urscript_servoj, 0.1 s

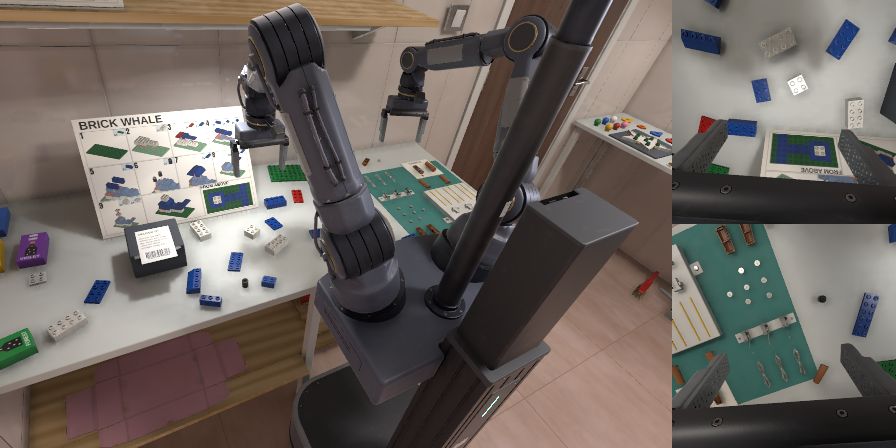R joints -8 29 -5 88 -16 73 27, 474 -213 1029, -12 4 -99, 28 96 0, 110. L joints -4 23 -3 98 -22 61 13, 462 240 1007, 0 0 -100, 0 100 0, 110. Torso joints 538. Base. Camera -347 538 1551, 64 -44 -63, -47 -87 13
servoj([-0.1474, 0.4983, -0.0886, 1.5319, -0.2718, 1.2719, 0.4722]) # right
rq_move(0) # right
servoj([-0.0669, 0.4076, -0.0443, 1.7141, -0.3836, 1.0620, 0.2219]) # left
rq_move(0) # left
set_torso([0.538])
set_base([0.000, 0.000, 0.0000])

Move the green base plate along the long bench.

servoj([-0.1641, 0.6422, -0.1010, 1.4166, -0.1717, 1.3040, 0.6588]) # right
set_base([0.000, 0.000, -0.0001])
